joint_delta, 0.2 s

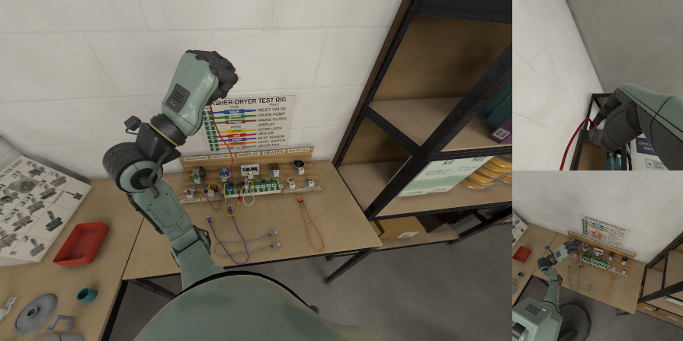R joints -22 41 143 -81 -65 13, 515 -83 1500, 62 -76 -18, -9 -30 95, 1, tips 20 42 148, 21 70 149, 8 54 76, -14 52 67. Torso joints 645. Base. Head -17 46. Camera 107 -23 1627, 67 -20 -72, -29 -96 0

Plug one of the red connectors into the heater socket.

R499500498495501502499t504521492i504479492m500499500r499500500 B500500500
